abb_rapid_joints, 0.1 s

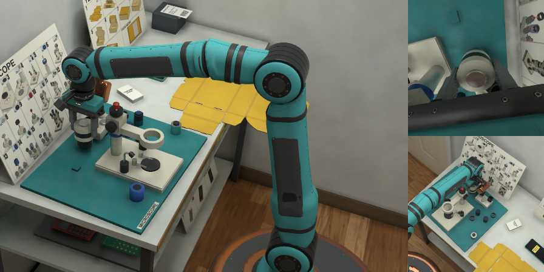R joints 7 9 99 0 72 95, 732 -85 89, 0 0 -100, 98 -22 0, 58. Camera 249 1182 1158, 8 -78 -62, -98 -18 10
MoveAbsJ [7.2,8.9,98.8,-0.1,72.1,95.4], vmax, fine, tool0;
g_MoveTo 57.7;

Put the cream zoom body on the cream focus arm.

MoveAbsJ [7.7,7.8,94.9,-0.1,77.1,94.9], vmax, fine, tool0;
g_MoveTo 47.7;
